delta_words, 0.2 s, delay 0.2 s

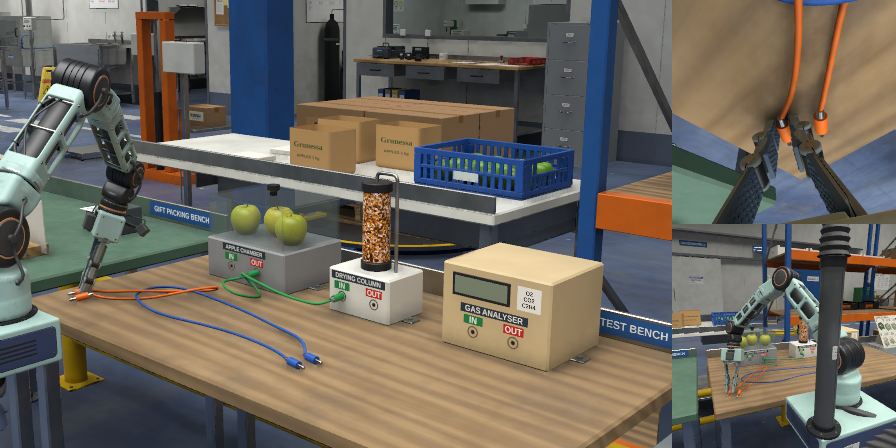R -576 627 2083, -34 93 -13, 33 0 -94, 15. Base. Camera 651, 0 22 97, 100 0 0

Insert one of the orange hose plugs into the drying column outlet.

R right 1 up 13 tipnear 1 cw 1 close 15 B500500500
